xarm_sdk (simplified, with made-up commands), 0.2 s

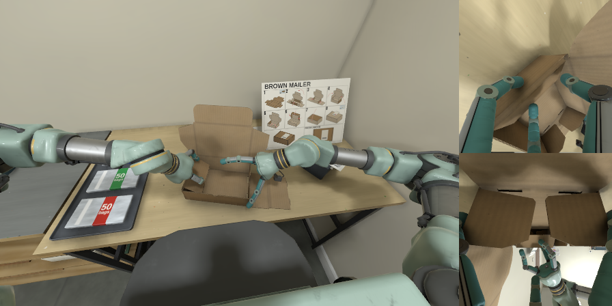R 428 -84 76, 17 80 -58, -79 47 41, 142, tips 0 -104 131, 96 55 129, -72 42 146. L 462 72 69, 41 -28 -87, 85 -21 48, 64, tips 0 54 147, 31 -12 148, -26 -19 147. Base. Camera 106 -11 527, 69 -9 -72, -13 -99 0
right.set_servo_cartesian([428.0, -84.3, 76.3, 144.8, 44.9, -147.1])
right.set_gripper_position(850)
right.move_thumb(0.0, -104.0, 131.0)
right.move_index(95.5, 55.0, 128.6)
right.move_middle(-71.8, 41.6, 145.6)
left.set_servo_cartesian([461.6, 72.4, 69.0, 151.1, 8.9, 71.1])
left.set_gripper_position(382)
left.move_thumb(0.0, 54.0, 146.5)
left.move_index(31.4, -12.3, 147.8)
left.move_middle(-25.6, -19.3, 147.1)
base.move(0.0, 0.0, 0.0)

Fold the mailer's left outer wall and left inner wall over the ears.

right.set_servo_cartesian([427.8, -87.8, 76.9, 144.7, 45.0, -147.4])
right.move_thumb(0.0, -96.0, 137.0)
right.move_index(87.5, 50.0, 135.6)
right.move_middle(-69.8, 40.6, 145.6)
left.set_servo_cartesian([461.7, 72.1, 68.9, 151.1, 8.8, 71.0])
left.set_gripper_position(358)
left.move_thumb(0.0, 54.2, 146.5)
left.move_index(26.0, -8.8, 146.7)
left.move_middle(-26.0, -19.1, 145.2)
base.move(0.1, 0.0, 0.0)
